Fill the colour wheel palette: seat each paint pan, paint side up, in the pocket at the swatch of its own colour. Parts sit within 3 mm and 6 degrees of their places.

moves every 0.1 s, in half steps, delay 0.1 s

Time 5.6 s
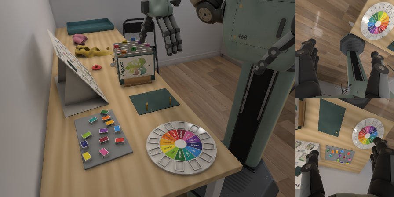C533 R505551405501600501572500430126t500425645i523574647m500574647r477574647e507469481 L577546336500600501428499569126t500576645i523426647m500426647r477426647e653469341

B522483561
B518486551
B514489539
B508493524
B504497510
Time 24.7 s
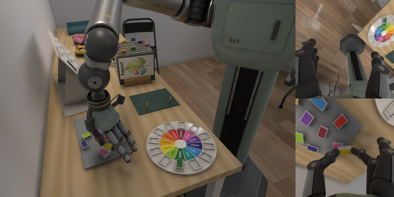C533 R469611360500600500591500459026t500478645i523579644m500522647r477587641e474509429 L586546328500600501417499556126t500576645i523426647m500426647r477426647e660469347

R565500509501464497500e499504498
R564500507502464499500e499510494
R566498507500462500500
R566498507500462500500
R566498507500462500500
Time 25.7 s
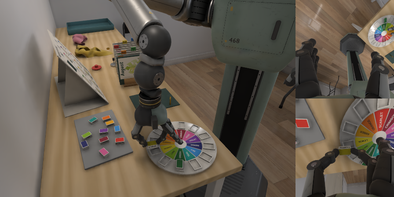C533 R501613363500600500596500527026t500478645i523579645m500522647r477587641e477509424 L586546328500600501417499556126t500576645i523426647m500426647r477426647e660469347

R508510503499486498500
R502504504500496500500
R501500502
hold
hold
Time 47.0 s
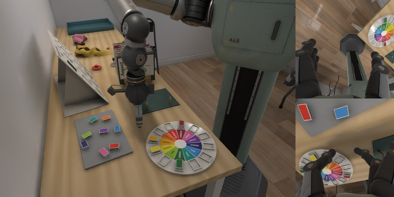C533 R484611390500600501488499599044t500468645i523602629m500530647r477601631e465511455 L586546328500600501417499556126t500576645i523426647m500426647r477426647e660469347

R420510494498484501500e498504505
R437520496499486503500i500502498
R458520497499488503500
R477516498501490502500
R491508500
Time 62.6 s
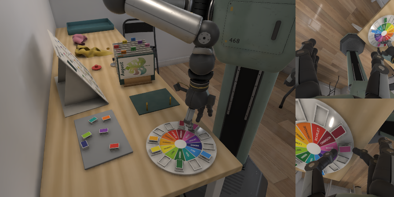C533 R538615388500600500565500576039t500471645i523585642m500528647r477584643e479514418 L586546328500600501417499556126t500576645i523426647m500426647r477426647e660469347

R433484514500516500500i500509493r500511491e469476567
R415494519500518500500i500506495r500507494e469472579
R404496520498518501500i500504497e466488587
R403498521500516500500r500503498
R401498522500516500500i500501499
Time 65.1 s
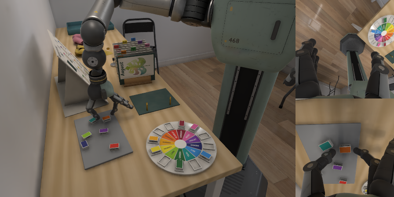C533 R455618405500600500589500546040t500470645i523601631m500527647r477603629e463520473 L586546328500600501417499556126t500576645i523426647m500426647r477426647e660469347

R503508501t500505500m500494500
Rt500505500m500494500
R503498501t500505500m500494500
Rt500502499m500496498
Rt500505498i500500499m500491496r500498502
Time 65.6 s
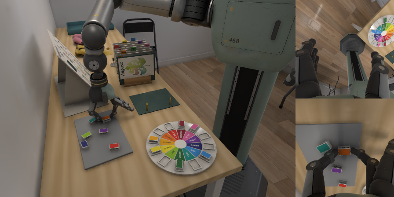C533 R455620405500600500589500546028t500475645i523600632m500521648r477603629e462521472 L586546328500600501417500556126t500576645i523426647m500426647r477426647e660469347

Rt500506498i500496503m500489496r500494505
R503488501i500494505m500490497r500492506
R503474501500502500500t500507498i500495504r500493506
R508462498500512500500i500496502r500494505
R518458495500522500500i500497502r500493505
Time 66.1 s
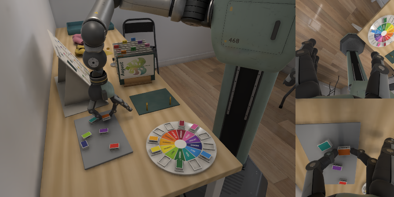C533 R455617405500600500590500544027t500475645i523592638m500520646r477595636e463520473 L586546328500600501417500556126t500576645i523426647m500426647r477426647e660469347

R535466489500530500500
R549480482500536500500i500495503
R561490478500538500500i500496503r500496502
R569496476500538500500
R570498475500536500500i500498501r500496502
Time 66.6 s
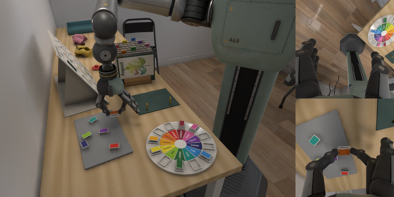C533 R467611400500600500599500515027t500476645i523587641m500520647r477587641e463518471 L586546328500600501417500556126t500576645i523426647m500426647r477426647e660469347

R570500475500536500500i500502499r500495502
R569500476500538500500
R570498475499538498500i500500499r500495502e508478451
R570498475499538498500i500500499r500496502e513470446
R570498475499538498500i500499501e514478444
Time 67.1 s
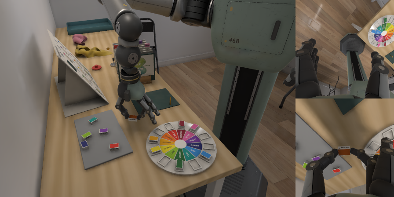C533 R485611393500600500598501480027t500476645i523586641m500520647r477580644e464516460 L586546328500600501417500556126t500576645i523426647m500426647r477426647e660469347

R570498475499538498500i500495503
R567500477500536500500
R561508478500536500500i500501499
R547516483499536498500
R533518490499532498500
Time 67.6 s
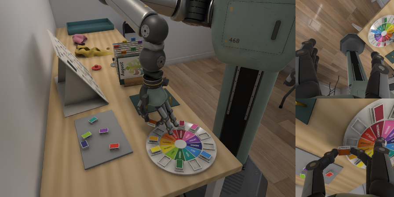C533 R504613386500600500584501445027t500476645i523582644m500520647r477578645e467514443 L586546328500600501417499556126t500576645i523426647m500426647r477426647e660469347

R520514494499524498500
R508508498499514498500
R503504501
hold
R501500502
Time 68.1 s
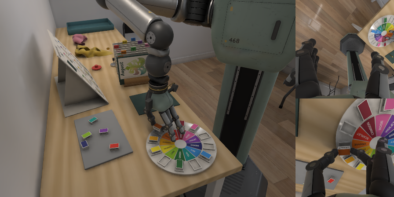C533 R506615385500600500576500435027t500476645i523584643m500520647r477578645e467515440 L586546328500600501417499556126t500576645i523426647m500426647r477426647e660469347

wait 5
R499498503
hold
hold
hold
R504502503
R505506502
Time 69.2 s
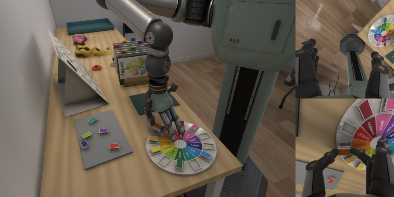C533 R506615385501600500576500436027t500476645i523584643m500520647r477578645e467516441 L586546328500600501417499556126t500576645i523426647m500426647r477426647e660469347

R505508502
R505508502
R504508503
R503508501
R501508502
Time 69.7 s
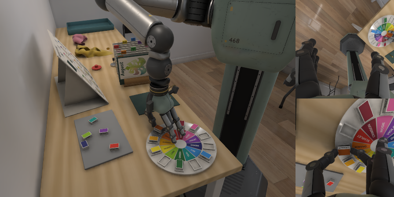C533 R507618386500600500576500436027t500476645i523584643m500520647r477578645e467517440 L586546328500600501417499556126t500576645i523426647m500426647r477426647e660469347

R501508502
R501506502
hold
hold
R501502502501498502500t500504499i500503498m500495498
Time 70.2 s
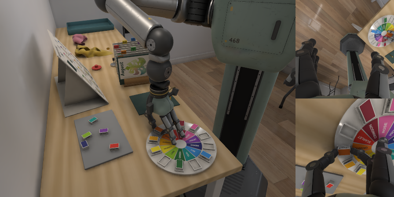C533 R507620386501600500576500436027t500476645i523584643m500520647r477578645e467518439 L586546328500600501417499556126t500576645i523426647m500426647r477426647e660469347

Rt500501500i500501500m500499500
Rt500499500m500501500
hold
R501500502t500499500m500501500
R501496502t500499500i500499501m500501501
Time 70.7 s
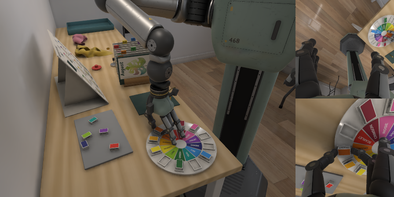C533 R507620386500600500577500436029t500474645i523584643m500521646r477578645e467518439 L586546328500600501417499556126t500576645i523426647m500426647r477426647e660469347

R501488502t500495500i500503498m500506501r500505498e501488502
R501476502t500493500i500510493m500510500r500514493e501480506
R492464502498490501500i500514490m500507500r500516490
R479458502498480501500t500497500i500512491r500516489
R456470502500472500500i500507494r500512491
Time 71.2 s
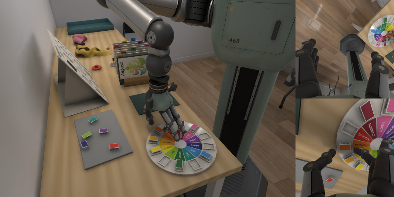C533 R505613386500600500582500442044t500468645i523594637m500530647r477593637e467513442 L586546328500600501417499556126t500576645i523426647m500426647r477426647e660469347

R436482502500466500500i500504497r500509493
R418492502501464502500i500505496
R409498502501464502500i500505496
R405498504500464500500i500504497r500501499e495498530
R405498504500464500500i500504497
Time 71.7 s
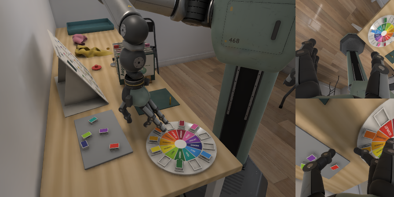C533 R483611386500600500596500471044t500468645i523597635m500530647r477602630e465513452 L586546328500600501417499556126t500576645i523426647m500426647r477426647e660469347

R404496502499464503500i500504497
R408500504499464503500i500504496
R420510503499464503500
R436522502501466502500i500503497
R458522501501470502500
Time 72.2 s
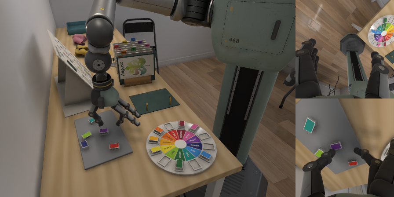C533 R460614386500600500600500504044t500468645i523601630m500530647r477602629e464515455 L586546328500600501417499556126t500576645i523426647m500426647r477426647e660469347

R476516501501476502500
R491506500498486501500
hold
hold
hold
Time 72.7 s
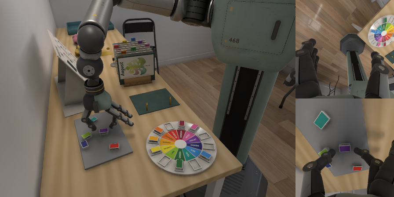C533 R456616387500600500599500516044t500468645i523602629m500530647r477602629e464516455 L586546328500600501417499556126t500576645i523426647m500426647r477426647e660469347

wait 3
R503498501
hold
hold
R503504501t500504500m500496500
R503512501t500505500m500494500
R503516501t500505500
R503516501t500505500m500494500
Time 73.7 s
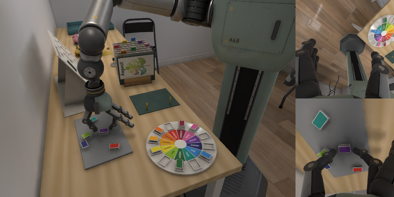C533 R456618386500600500599500515036t500472645i523602629m500525647r477602629e464517454 L586546328500600501417499556126t500576645i523426647m500426647r477426647e660469347

R502510499t500505500m500494500
Rt500505500m500494500
R501498502t500505500m500498500
Rt500502499i500500501m500495498
Rt500505498i500496504m500490496r500496504
R503496501t500506498i500494505m500488496r500494505
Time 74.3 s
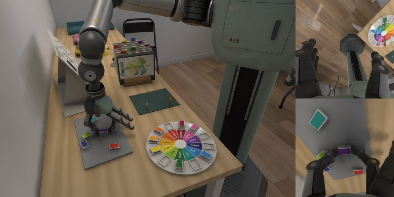C533 R456620386500600500599500516028t500476645i523603629m500522647r477602629e464518454 L586546328500600501417499556126t500576645i523426647m500426647r477426647e660469347

R503488501t500507498i500492506r500494505
R504476500i500493505r500494505
R513464500i500493505m500490497r500494505
R527458500501498502500i500493504r500493505
R551466499501496502500i500493504
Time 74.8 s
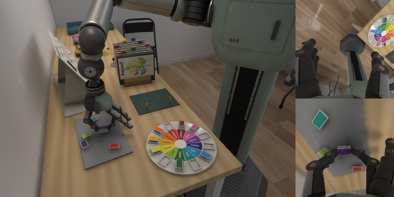C533 R458615386500600500599500516027t500476645i523592637m500520646r477593637e464515455 L586546328500600501417499556126t500576645i523426647m500426647r477426647e660469347

R573480494500494500500i500493504
R591492494502494499500i500493504r500496502
R603496490502494499500
R608498492499494498500i500493503r500496502e510492463
R606500493499494498500r500495503e513486460
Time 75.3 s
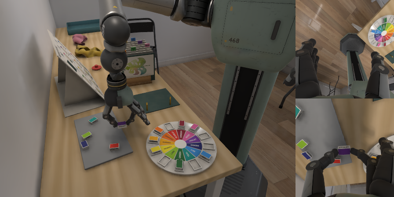C533 R480611384499600500598501521027t500476645i523582643m500520646r477586641e466512450 L586546328500600501417500556126t500576645i523426647m500426647r477426647e660469347

R606498493500494500500e514490452
R608498492500494500500e516494444
R606500493e521496440
R606500493501496497500e525494435
R608498492501494497500
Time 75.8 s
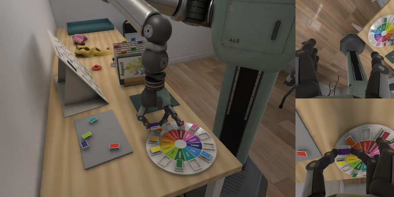C533 R506611382499600500597501525027t500476645i523578645m500520646r477582644e470510438 L586546328500600501417499556126t500576645i523426647m500426647r477426647e660469347

R608498492499492498500
R606500493500494500500
R603502495500494500500
R589510495499494498500e549502432
R572518495499494498500
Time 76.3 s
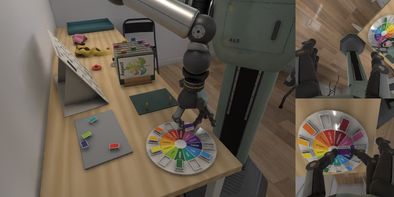C533 R537611379499600500595501531027t500476645i523578645m500520646r477582644e483509414 L586546328500600501417499556126t500576645i523426647m500426647r477426647e660469347

R548520498
R530516501500496500500
R512510501
R502506504
R499502503499500498500
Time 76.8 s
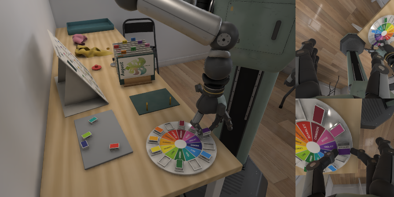C533 R546616378499600500594501534027t500476645i523578645m500520646r477582644e488512408 L586546328500600501417499556126t500576645i523426647m500426647r477426647e660469347

hold
hold
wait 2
R499498503
R497498504
hold
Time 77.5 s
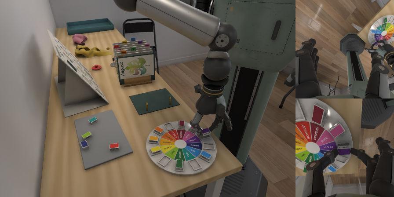C533 R546616378500600500594500534027t500476645i523578645m500520646r477582644e488512408 L586546328500600501417499556126t500576645i523426647m500426647r477426647e660469347

R499500503
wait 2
R501500502
R500506500
R498510501
R498508501
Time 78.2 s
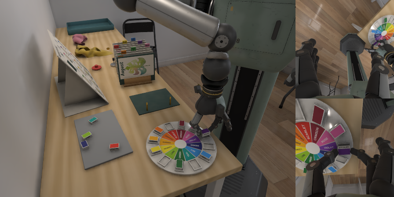C533 R546617378500600500594500534027t500476645i523578645m500520646r477582644e488513408 L586546328500600501417499556126t500576645i523426647m500426647r477426647e660469347

R499508503
R501508502
R501508502
R501506502
hold
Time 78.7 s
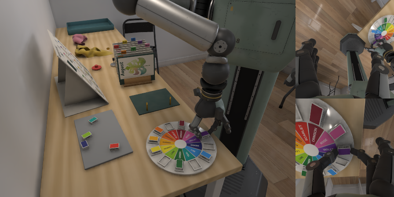C533 R546619378500600500594500534027t500476645i523578645m500520646r477582644e487515407 L586546328500600501417499556126t500576645i523426647m500426647r477426647e660469347

R499498503
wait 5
R501500502t500504499m500495499
R501502502t500501500m500499500
Rt500499500m500501500
R501500502
R501498502t500499500m500501500
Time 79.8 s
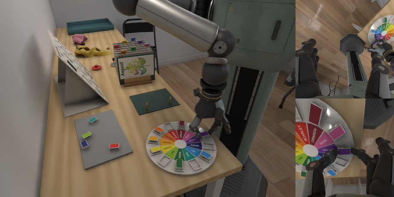C533 R546620378500600500594500534029t500475645i523578645m500521647r477582644e487515407 L586546328500600501417499556126t500576645i523426647m500426647r477426647e660469347

R499494503t500499500m500501500
R499486503t500495500i500503499m500505500r500503499
R499478503t500493500i500513493m500508500r500511493
R490466503500496500500t500495500i500517491
R474460502500494500500i500516490r500513490
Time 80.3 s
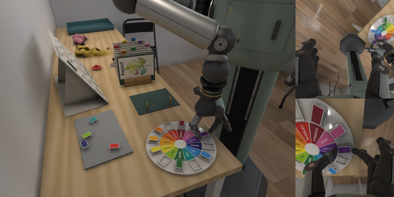C533 R545616378500600500594500535040t500470645i523585641m500527647r477588641e487512409 L586546328500600501417499556126t500576645i523426647m500426647r477426647e660469347

R450470503500492500500i500512491r500514489
R428484503500492500500i500508494
R408494504500490500500i500506496r500507494
R394498505500490500500r500506494e454498573
R392498504500490500500i500501499r500504496
